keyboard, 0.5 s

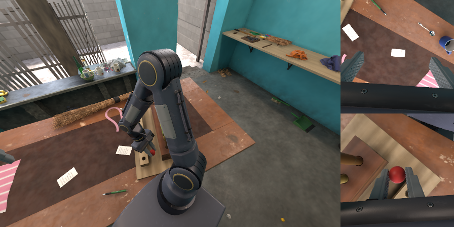R -98 645 271, 38 90 -22, -50 0 -86, 27. L -449 313 67, 0 100 0, -66 0 -75, 110. Base. Head -49 50. Camera 830, 0 77 64, 100 0 0

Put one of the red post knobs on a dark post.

R> d11 r107 w31 x25
